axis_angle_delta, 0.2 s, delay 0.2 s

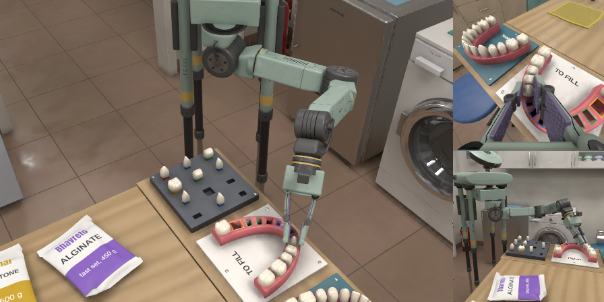R 869 205 46, 73 -11 -68, -16 -99 -1, 20. Base. Camera 1604 106 933, -75 -5 -66, -8 100 1

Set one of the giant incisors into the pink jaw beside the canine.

position: 0.0 0.0 0.0; gripper: 3.1
base: 0.0 0.0 0.0
